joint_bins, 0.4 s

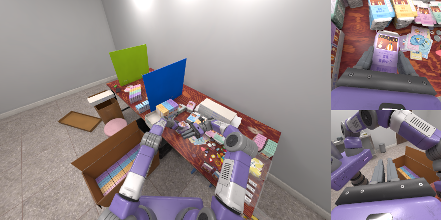R joints 21 54 9 74 39 101 49, 457 -111 261, -41 90 -11, 91 42 0, 12. L joints -21 82 -27 49 72 39 85, 680 -114 85, 37 -64 -67, -87 -50 0, 62. Torso joints 201. Camera 52 2 895, 72 2 -70, 3 -100 0

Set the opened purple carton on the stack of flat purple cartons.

128 128 128 128 128 128 128 33 129 133 128 121 127 128 131 156 128
